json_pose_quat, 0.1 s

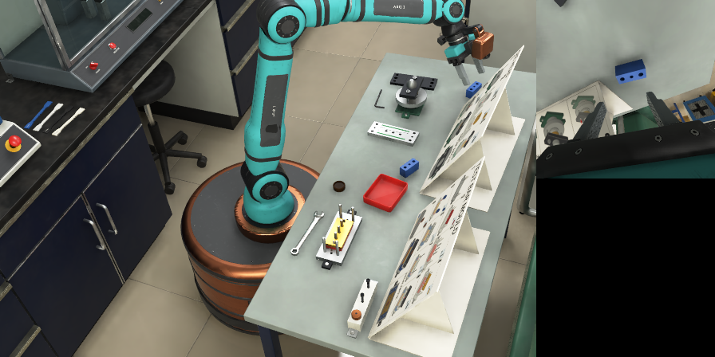R 517 553 86, 52 -6 -85, 10 100 -1, 71. Camera 1250 -1071 1370, -53 49 -69, 75 64 -13
{"arm": {"position": [0.517, 0.553, 0.086], "rotation": [0.270, 0.045, 0.962, -0.019], "gripper": 0.071}}

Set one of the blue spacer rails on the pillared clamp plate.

{"arm": {"position": [0.516, 0.572, 0.068], "rotation": [0.270, 0.029, 0.962, -0.010]}}
